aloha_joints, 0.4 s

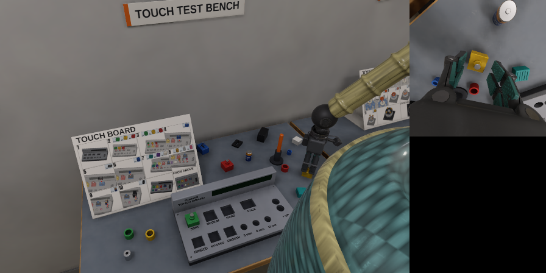R joints 139 54 -1 122 -89 -38 11, 528 -465 60, 0 -1 -100, -57 82 0, 55. Torso joints 741. Base. Camera 48 269 799, 70 -37 -61, -48 -88 -1
[2.425, 0.950, -0.012, 2.136, -1.553, -0.656, 0.191, 0.49, 0.741, 0.000, 0.000, 0.000]

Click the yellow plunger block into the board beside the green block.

[2.349, 0.954, 0.015, 2.116, -1.609, -0.626, 0.233, 0.49, 0.742, 0.000, 0.000, 0.000]
